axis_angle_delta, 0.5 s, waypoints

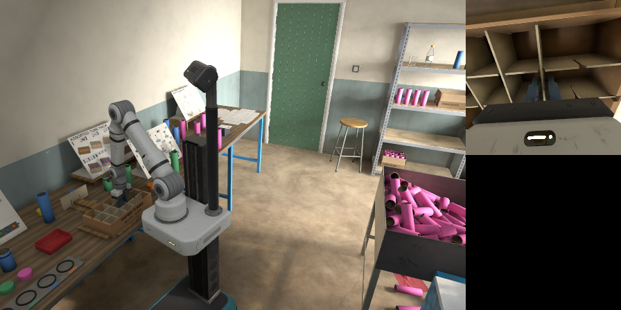R 63 -394 60, 0 1 -100, -98 -21 0, 18. Base. Camera 837 917 1057, -73 -53 -43, -59 81 1

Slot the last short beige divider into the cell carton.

position: 0.2 -0.6 5.4; rotation: -0.02 0.00 1.00 1.0
base: 0.0 0.0 0.0
